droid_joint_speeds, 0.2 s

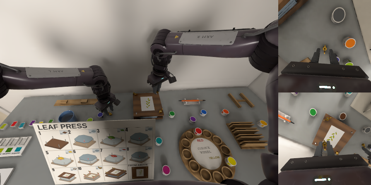R joints 116 22 -120 85 -73 26 118, 547 -127 163, 0 0 -100, -53 85 0, 14. L joints 104 30 -123 94 -63 10 26, 503 159 39, -1 0 -100, -80 60 1, 30. Torso joints 691. Base. Camera 136 -4 601, 67 -4 -74, -6 -100 0

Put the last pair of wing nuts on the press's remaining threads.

[0.00, 0.01, 0.00, 0.01, 0.00, 0.00, 0.00, 1.00, -0.17, -0.04, -0.05, -0.10, 0.12, -0.11, -0.04, 0.73, 0.000, 0.000, 0.000, 0.00]
